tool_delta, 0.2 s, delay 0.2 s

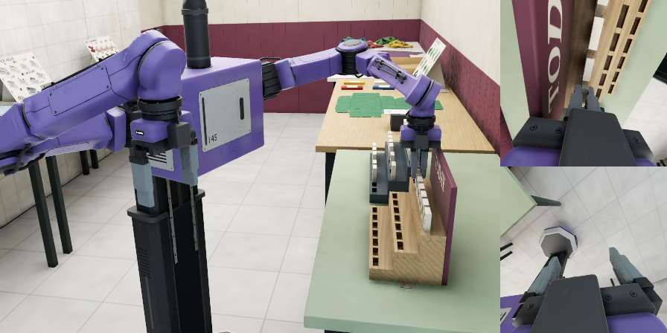R -149 318 786, 0 100 0, -58 0 -81, 94. L 416 483 1232, 2 100 -1, -97 2 22, 11. Base. Camera 648, -1 34 94, 100 4 0

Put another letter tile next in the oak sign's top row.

R500500500 L501498503499499500489 B500500500
